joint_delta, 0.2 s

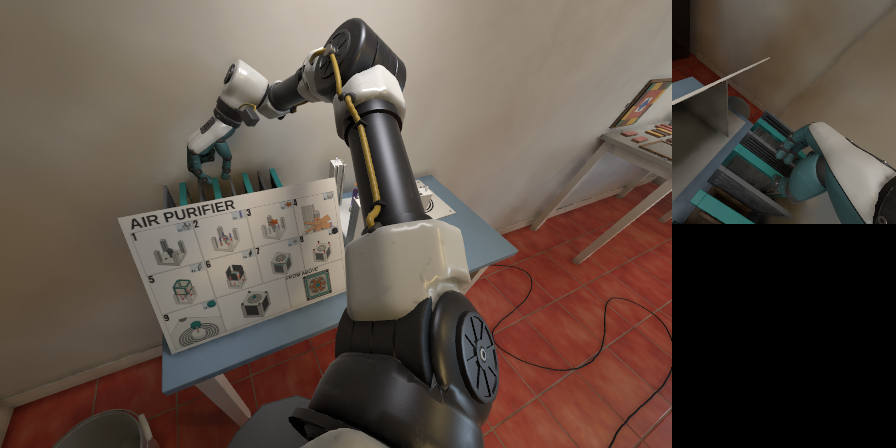R joints -42 129 64 6 59 82, 545 -441 223, 0 0 -100, 59 80 0, 22, tips 15 29 125, 24 65 126, 6 66 125, -10 40 66, -21 39 60. Torso joints 269. Base. Head -64 42. Camera 77 -81 610, 26 -66 -70, -89 -44 9

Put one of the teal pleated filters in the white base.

R486501508516467509501t500499500i500500500m500500500r500500500l500500500 B500500500 E501500
